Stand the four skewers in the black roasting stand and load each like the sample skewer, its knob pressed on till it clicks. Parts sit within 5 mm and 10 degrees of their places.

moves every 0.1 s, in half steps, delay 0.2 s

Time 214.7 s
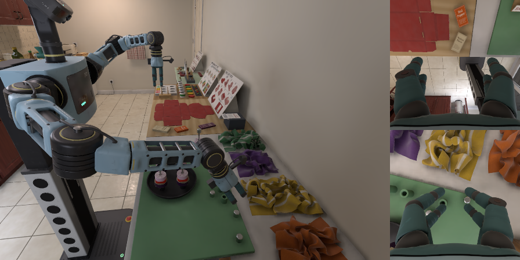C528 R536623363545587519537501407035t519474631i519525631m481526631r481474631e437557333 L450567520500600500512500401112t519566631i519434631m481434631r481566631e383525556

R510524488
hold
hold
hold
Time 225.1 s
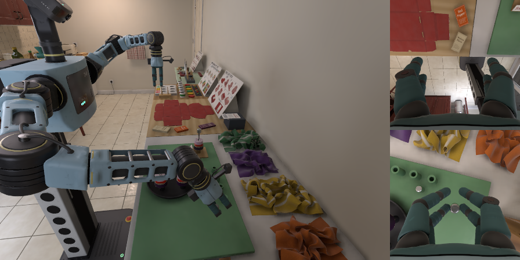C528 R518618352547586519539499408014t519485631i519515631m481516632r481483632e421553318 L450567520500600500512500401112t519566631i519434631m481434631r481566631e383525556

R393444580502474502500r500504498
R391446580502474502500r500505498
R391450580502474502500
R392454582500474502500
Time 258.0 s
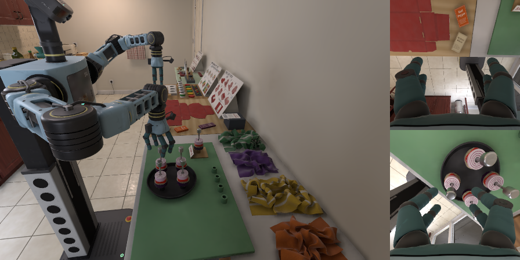C528 R466607405500600499578500438059t519462631i519538631m481537631r481463631e439547334 L450568520500600500512500401112t519566631i519434631m481434631r481566631e383525556

R496558500
R498534498
R498518498
R498512498
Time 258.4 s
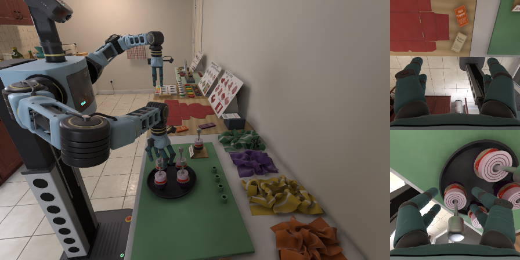C528 R466622407500600500578500438059t519462631i519538631m481538631r481463631e440553336 L450567520500600500512500401112t519566631i519434631m481434631r481566631e383525556

R498510498
R498510496
R498510496
R500512496
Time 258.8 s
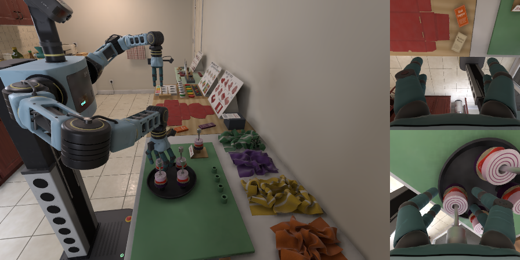C528 R466625407500600500578500438059t519462631i519538631m481538631r481463631e440554336 L450567520500600500512500401112t519566631i519434631m481434631r481566631e383525556

R500516496
R500518496
R500518496
hold
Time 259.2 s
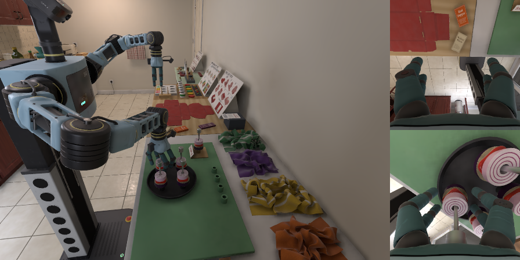C528 R466626407501600500578500438059t519462631i519538631m481538631r481463631e440555336 L449567520500600500512500401112t519566631i519434631m481434631r481566631e383525556

hold
R498516496
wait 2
R496496498t500505500i500495500m500495500r500505500
R496474498
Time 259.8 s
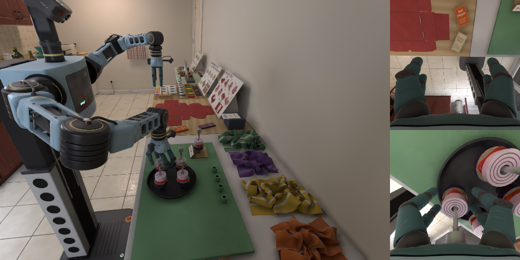C528 R466626407501600500578500438059t519462631i519538631m481538631r481463631e440555337 L449567520500600500512500401112t519566631i519434631m481434631r481566631e384525556

R498446498t500505500i500495500m500495500r500505500e500474496
R496422498t500504500i500495500m500495500r500504500e500462496
R490412492m500496500r500504500
R484418484t500507499i500490499m500490499r500510499
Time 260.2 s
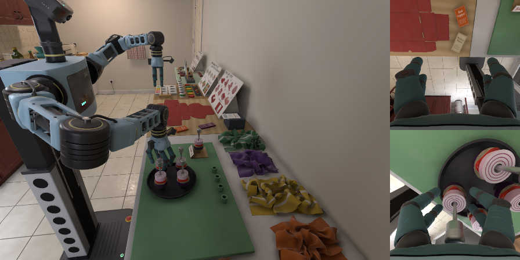C528 R467621407500600500578500438050t519467631i519533631m481534631r481467631e440554336 L450568520500600500512500401112t519566631i519434631m481434631r481566631e383525556

R482436478t500502500i500497500m500498500r500502500
R484456478t500499500i500501500r500499500
R488476484
hold
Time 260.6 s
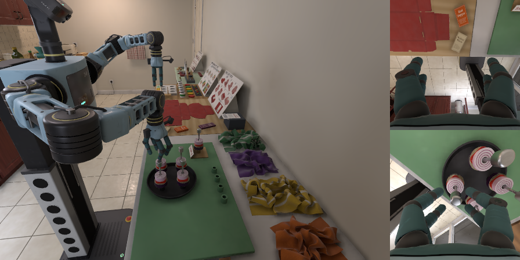C528 R464609404501600500578500438039t519472631i519527631m481528631r481473630e438548333 L450567520500600500512500401112t519566631i519434631m481434631r481566631e383525556

Rm500501500
hold
hold
R498500498t500512500i500488500m500488500r500511500
hold
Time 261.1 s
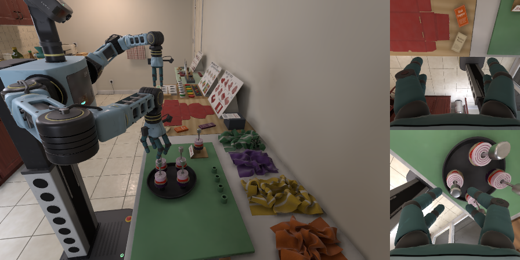C528 R463607403500600500578500438044t519470631i519530631m481529631r481470631e437547331 L450567520500600500512500401112t519566631i519434631m481434631r481566631e383525556

Rt500512500i500488500m500488500r500511500
Rt500502499i500496499m500497499r500503499
Rt500506498i500492497m500492497r500508498
Rt500501500i500499500m500499500r500501500
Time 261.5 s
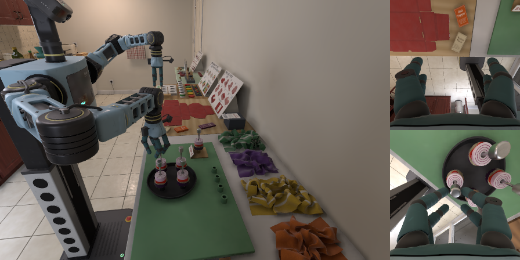C528 R463607403500600500578500438020t519482631i519518631m481518631r481481631e437547331 L450567520500600500512500401112t519566631i519434631m481434631r481566631e383525556

R498494498t500504499i500494499m500495499r500504499
R498490498t500506498i500491497m500493498r500506498
R498490500i500490497
R500494500500502500500
hold
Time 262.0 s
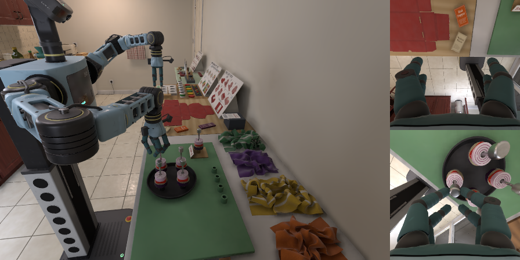C528 R463606403500600500578500438016t519484630i519516631m481513629r481486629e437547331 L450567520500600500512500401112t519566631i519434631m481434631r481566631e383525556

R498498498
R498498498500500500500r500501500
hold
R498500500
R498504500
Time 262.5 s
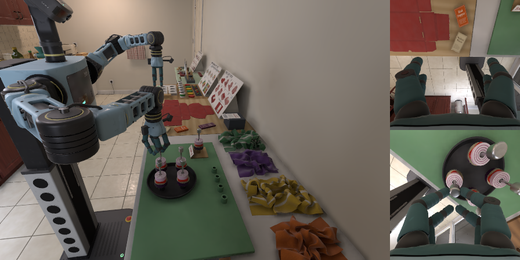C528 R463606403500600500578500437016t519484630i519516631m481508628r481490628e437546331 L450567520500600500512500401112t519566631i519434631m481434631r481566631e383525556

R498506500
hold
R498502498
hold
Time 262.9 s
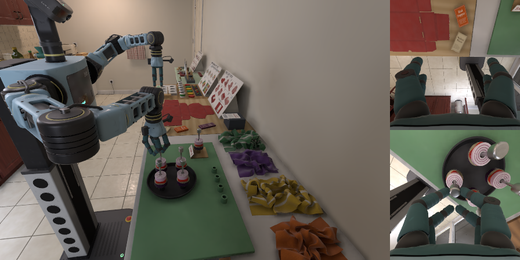C528 R463606403500600500578500437016t519484630i519516631m481508628r481491628e437547331 L450567520500600500512500401112t519566631i519434631m481434631r481566631e383525556

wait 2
Rt500503499i500495498
R498498500500498500500t500499500i500501500
R498490500t500498500i500502500m500502500r500498500
R496482500t500496500i500504500m500505500r500495500
R498470498t500489500i500511500m500514502r500487502
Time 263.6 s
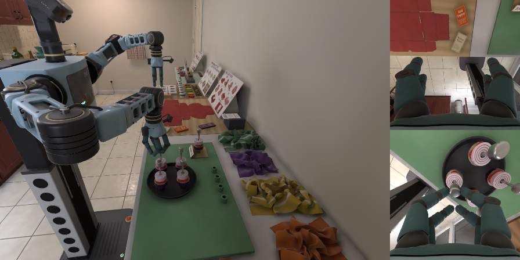C528 R463607403500600500578500438018t519483630i519517631m481508628r481491628e437547331 L450567520500600500512500401112t519566631i519434631m481434631r481566631e383525556

R498460496t500486501i500515500m500520503r500481503
R502450492m500518502r500483502
R508444482t500494500m500513501r500488501
R517442466m500507501
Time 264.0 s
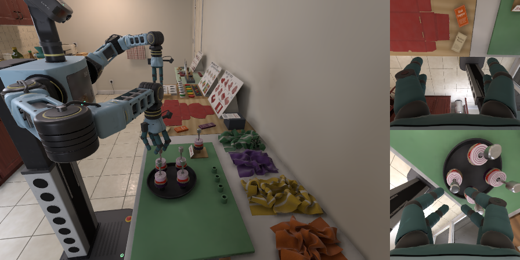C528 R463601403500600500579500438041t519471631i519528631m481523630r481477630e437545331 L450567520500600500512500401112t519566631i519434631m481434631r481566631e383525556

R527442447t500499500m500504501r500496501
R539446427
R544450415
R550454407
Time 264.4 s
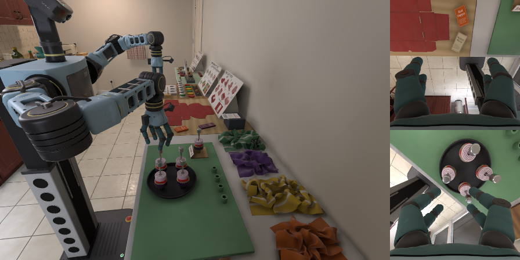C528 R467592397500600500579500438049t519467631i519533631m481532631r481468631e434543329 L450567520500600500512500401112t519566631i519434631m481434631r481566631e383525556

R550456405
R550460405
R550464407e480492484
R546470413e484492488
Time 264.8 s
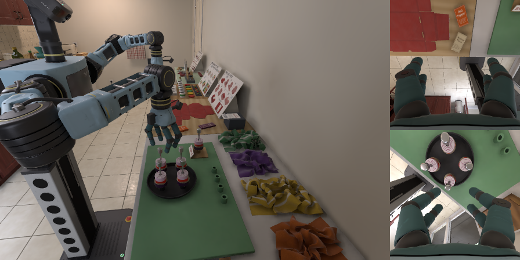C528 R475584382500600501579501438050t519467631i519533631m481533631r481467631e428541323 L450567520500600500512500401112t519566631i519434631m481434631r481566631e383525556

R541474425e488490492
R529480443
R519486462
R510492478
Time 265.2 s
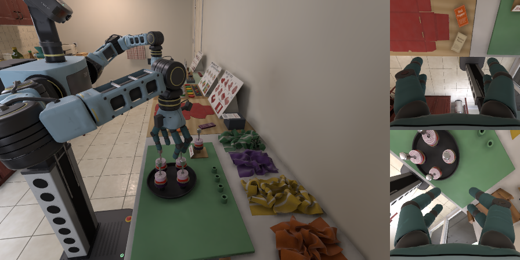C528 R483579368499600501579501438050t519467631i519533631m481533631r481467631e425540321 L450567520500600500512500401112t519566631i519434631m481434631r481566631e383525556

R504496490
hold
hold
hold
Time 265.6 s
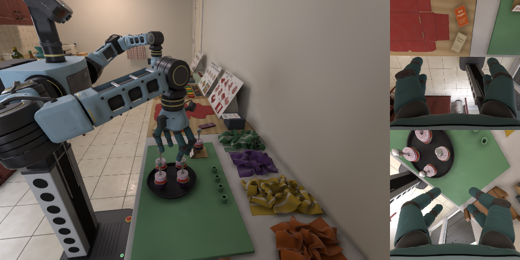C528 R485578364500600500579500438050t519467631i519533631m481533631r481467631e424540320 L450567520500600500512500401112t519566631i519434631m481434631r481566631e383525556

hold
hold
hold
hold
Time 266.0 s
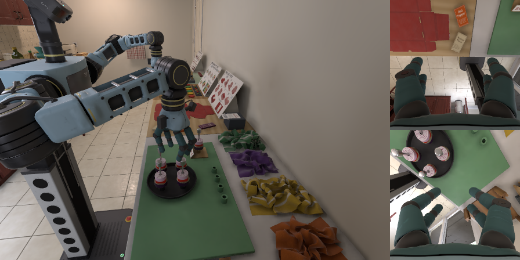C528 R485578364500600500579500438050t519467631i519533631m481533631r481467631e425540320 L450567520500600500512500401112t519566631i519434631m481434631r481566631e383525556

hold
hold
hold
hold
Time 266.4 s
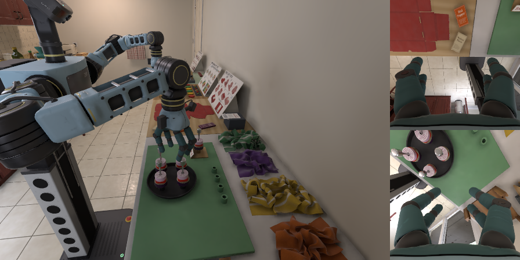C528 R485578364500600500579500438050t519467631i519533631m481533631r481467631e425540320 L450567520500600500512500401112t519566631i519434631m481434631r481566631e383525556

done
